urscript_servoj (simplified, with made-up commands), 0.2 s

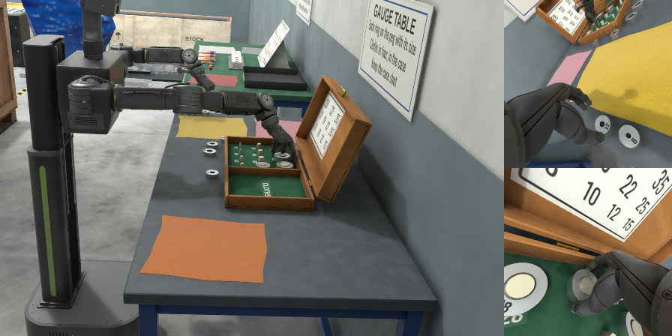R joints 91 -3 -109 36 -111 71 -98, 711 -56 25, 0 0 -100, 82 -57 0, 53, tips 12 6 105, 20 71 105, 5 71 105, -8 36 47, -19 35 43. L joints 109 100 -107 103 108 -61 -36, 417 464 66, 0 0 -100, -82 57 0, 50, tips 13 -8 105, 20 -71 105, 5 -70 105, -8 -34 56, -18 -33 50. Torso joints 648. Base. Camera 471 -1783 703, 7 92 -39, 100 -5 7
right: servoj([1.5916, -0.0520, -1.8947, 0.6315, -1.9454, 1.2443, -1.7029])
right: rq_move(87)
right: set_thumb([0.012, 0.006, 0.105])
right: set_index([0.020, 0.071, 0.105])
right: set_middle([0.005, 0.071, 0.105])
right: set_ring([-0.008, 0.036, 0.047])
right: set_little([-0.019, 0.035, 0.043])
left: servoj([1.9009, 1.7406, -1.8640, 1.7955, 1.8907, -1.0713, -0.6337])
left: rq_move(96)
left: set_thumb([0.013, -0.008, 0.105])
left: set_index([0.020, -0.071, 0.105])
left: set_middle([0.005, -0.070, 0.105])
left: set_ring([-0.008, -0.034, 0.056])
left: set_little([-0.018, -0.033, 0.050])
set_torso([0.648])
set_base([0.000, 0.000, 0.0000])

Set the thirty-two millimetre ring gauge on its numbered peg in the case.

right: servoj([1.5915, -0.0501, -1.8958, 0.6362, -1.9467, 1.2440, -1.6995])
right: rq_move(68)
right: set_thumb([0.012, 0.003, 0.105])
right: set_index([0.020, 0.074, 0.105])
right: set_middle([0.005, 0.074, 0.105])
right: set_little([-0.018, 0.035, 0.044])
left: set_middle([0.005, -0.071, 0.105])
left: set_little([-0.018, -0.033, 0.049])
